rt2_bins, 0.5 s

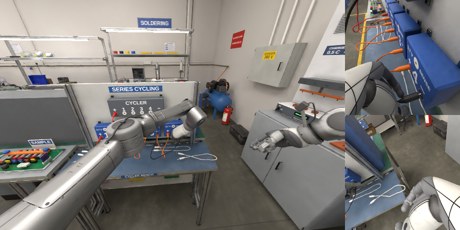R 468 -348 1027, 5 81 -58, 76 -41 -50, 10, tips 17 32 122, 18 70 124, 7 47 81, -11 43 71. L 735 -105 887, 44 -21 -87, 6 -96 26, 7, tips 17 -34 122, 18 -68 123, 7 -47 78, -11 -44 68. Base. Camera 147 -11 1340, 90 -7 -44, -8 -100 0

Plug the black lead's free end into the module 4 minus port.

0 128 128 128 128 128 128 230 128 128 128 128 128 128 128 128 128 128 128 128 126 129 128 129 129 128 254 129 123 128 129 134 128 128 128 128 128 128 129 128 128 128
